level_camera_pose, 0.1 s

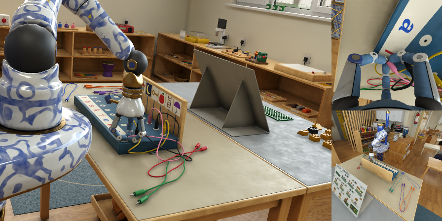R -67 466 1114, 0 100 0, 88 0 48, 8, tips 0 -10 130, 13 6 131, -11 4 131. Base. Camera 1244, 4 30 95, 99 -12 0
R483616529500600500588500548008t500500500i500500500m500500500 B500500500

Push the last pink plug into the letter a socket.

R483616528500600500588500548000t500501499i491497495m507498496
